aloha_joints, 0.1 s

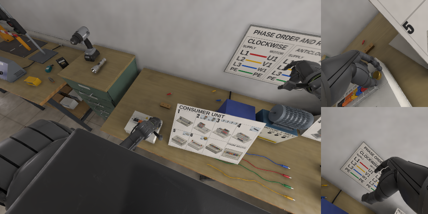R joints 73 69 -71 119 32 -57 64, 584 -275 1242, 46 0 -89, 89 0 46, 42, tips 13 2 104, 13 77 105, 5 37 63, -8 34 56, -18 33 50. L joints -19 13 -18 112 -9 -56 26, 371 155 857, 1 0 -100, -100 0 -1, 5, tips 2 -26 104, 26 -49 105, 6 -38 58, -8 -35 52, -18 -34 47. Torso joints 896. Base. Head 22 58. Camera 116 24 1552, 49 20 -85, 38 -93 0
[-0.328, 0.231, -0.314, 1.955, -0.166, -0.969, 0.456, 0.06, 0.002, -0.026, 0.104, 0.026, -0.049, 0.105, 0.006, -0.038, 0.058, -0.008, -0.035, 0.052, -0.018, -0.034, 0.047, 1.282, 1.205, -1.241, 2.082, 0.557, -0.990, 1.116, 0.52, 0.013, 0.002, 0.104, 0.013, 0.077, 0.105, 0.005, 0.037, 0.063, -0.008, 0.034, 0.056, -0.018, 0.033, 0.050, 0.896, 0.000, 0.000, 0.000, 0.386, 1.011]

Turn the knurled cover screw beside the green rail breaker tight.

[-0.329, 0.232, -0.314, 1.956, -0.165, -0.969, 0.456, 0.15, 0.010, -0.021, 0.103, 0.017, -0.056, 0.105, 0.006, -0.038, 0.058, -0.008, -0.035, 0.051, -0.018, -0.034, 0.047, 1.282, 1.206, -1.241, 2.083, 0.557, -0.991, 1.116, 0.52, 0.013, 0.003, 0.105, 0.013, 0.077, 0.105, 0.005, 0.037, 0.063, -0.008, 0.034, 0.056, -0.018, 0.033, 0.051, 0.896, 0.000, 0.000, 0.000, 0.383, 1.011]
